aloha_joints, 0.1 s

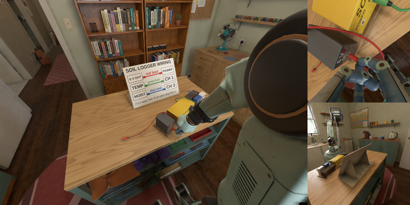R joints 35 -3 140 56 27 88, 316 -142 871, 39 7 -92, -91 -15 -40, 13, tips 0 29 102, 6 3 144, -7 4 144. Torso joints 155. Base. Camera 54 167 1413, 65 -38 -66, -51 -86 0
[0.604, -0.054, 2.444, 0.980, 0.474, 1.538, 0.09, 0.000, 0.029, 0.102, 0.006, 0.003, 0.144, -0.007, 0.004, 0.144, 0.155, 0.000, 0.000, 0.000]

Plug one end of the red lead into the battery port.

[0.595, -0.044, 2.456, 1.018, 0.458, 1.503, 0.00, 0.000, 0.028, 0.102, -0.005, 0.001, 0.139, 0.003, 0.001, 0.139, 0.155, 0.000, 0.000, 0.000]
